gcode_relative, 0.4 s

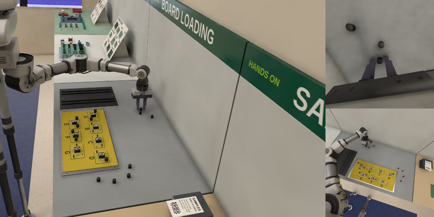R 846 80 868, 0 0 -100, -100 0 0, 27. Base. Camera 439 -1419 1729, 30 82 -48, 95 -29 9

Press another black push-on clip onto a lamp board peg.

G91 G1 X0.3 Y-0.2 Z0.0 A0.0 B0.0 C0.0 S0.0
